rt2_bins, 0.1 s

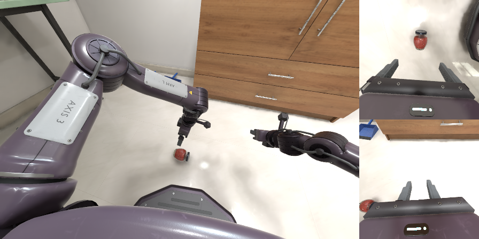R 534 -327 336, 70 1 -71, 0 -100 0, 40. L 494 46 292, 4 17 -98, -98 21 0, 110. Base. Head 9 49. Camera 131 10 839, 65 10 -75, 15 -99 0

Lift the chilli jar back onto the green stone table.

0 128 128 121 128 128 128 163 128 128 122 128 128 128 0 128 128 128 128 128
